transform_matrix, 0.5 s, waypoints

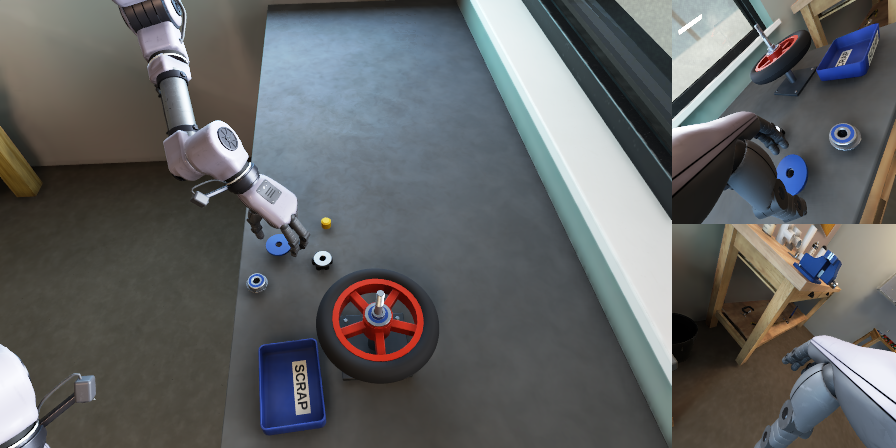R 619 68 81, 0 0 -100, 100 0 0, 96, tips 15 -12 123, 26 105 124, 5 106 125, -16 106 122, -40 102 103. L 248 410 36, -1 2 -100, -70 -71 -1, 68, tips 14 -6 125, 24 -88 126, 5 -88 126, -11 -40 66, -27 -37 59. Base. Camera 789 349 735, -60 20 -77, 34 94 -1
right matrix: 0.000 1.000 0.000 0.619 1.000 0.000 0.000 0.068 0.000 0.000 -1.000 0.081; gripper: 0.096; thumb: 0.015 -0.012 0.123; index: 0.026 0.105 0.124; middle: 0.005 0.106 0.125; ring: -0.016 0.106 0.122; little: -0.040 0.102 0.103
left matrix: 0.709 -0.705 -0.009 0.248 -0.705 -0.709 0.018 0.410 -0.019 -0.007 -1.000 0.036; gripper: 0.068; thumb: 0.014 -0.006 0.125; index: 0.024 -0.088 0.126; middle: 0.005 -0.088 0.126; ring: -0.011 -0.040 0.066; little: -0.027 -0.037 0.059
base: 0.000 0.000 0.000

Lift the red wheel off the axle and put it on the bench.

left matrix: 0.765 -0.643 0.038 0.304 -0.643 -0.766 -0.020 0.433 0.042 -0.009 -0.999 0.112; gripper: 0.055; thumb: 0.015 -0.011 0.125; index: 0.024 -0.085 0.125; middle: 0.005 -0.084 0.125
